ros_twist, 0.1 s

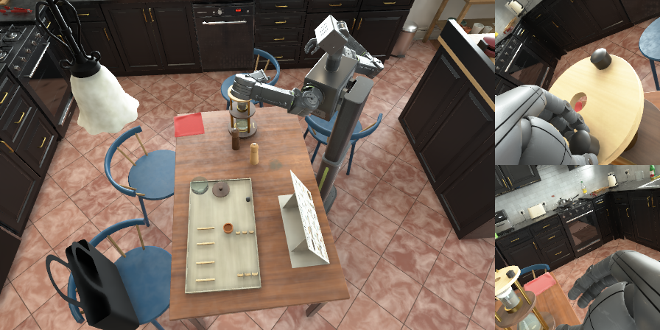R 302 -342 448, 8 86 -50, 100 -9 0, 27, tips 13 20 105, 18 59 106, 3 59 106, -11 60 102, -23 61 92. L 459 101 350, -2 1 -100, -98 18 2, 17, tips 13 -25 104, 20 -55 105, 4 -54 104, -8 -34 51, -17 -33 46. Base. Camera -268 1220 1516, 32 -49 -81, -84 -55 0

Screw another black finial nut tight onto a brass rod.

right_twist: {linear: {x: 0.000, y: 0.000, z: 0.000}, angular: {x: 0.00, y: 0.00, z: 0.00}}
right_gripper: {position: 0.027}
right_thumb: {thumb_x: 0.000, thumb_y: 0.000, thumb_z: 0.000}
right_index: {index_x: 0.000, index_y: 0.000, index_z: 0.000}
right_middle: {middle_x: 0.000, middle_y: 0.000, middle_z: 0.000}
right_ring: {ring_x: 0.000, ring_y: 0.000, ring_z: 0.000}
right_little: {little_x: 0.000, little_y: 0.000, little_z: 0.000}
left_twist: {linear: {x: -0.006, y: 0.006, z: -0.005}, angular: {x: -0.02, y: -0.01, z: -1.70}}
left_gripper: {position: 0.002}
left_thumb: {thumb_x: -0.005, thumb_y: 0.040, thumb_z: 0.015}
left_index: {index_x: 0.002, index_y: -0.021, index_z: 0.006}
left_middle: {middle_x: 0.002, middle_y: -0.014, middle_z: 0.010}
left_ring: {ring_x: 0.001, ring_y: -0.004, ring_z: -0.011}
left_little: {little_x: 0.000, little_y: 0.000, little_z: 0.000}
cmd_vel: {linear: {x: 0.000, y: 0.000}, angular: {z: 0.00}}
